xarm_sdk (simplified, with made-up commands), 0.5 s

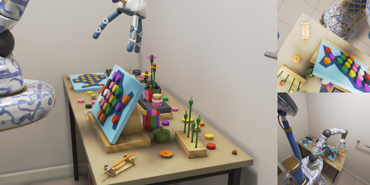R 440 -197 378, -36 -6 -93, -10 99 -2, 142, tips 0 -82 147, 71 41 147, -71 41 147. Base. Camera 243 -1161 535, 24 92 -30, 97 -25 -1
arm.set_servo_cartesian([439.7, -197.2, 378.5, -178.5, -21.5, -174.6])
arm.set_gripper_position(850)
arm.move_thumb(0.0, -81.8, 146.7)
arm.move_index(70.8, 40.9, 146.7)
arm.move_middle(-70.7, 40.8, 146.7)
base.move(0.0, 0.0, 0.0)

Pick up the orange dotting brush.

arm.set_servo_cartesian([439.5, -197.3, 378.6, -178.5, -21.4, -174.6])
arm.move_index(70.7, 40.8, 146.8)
arm.move_middle(-70.7, 40.8, 146.8)
base.move(40.5, -61.7, 2.9)
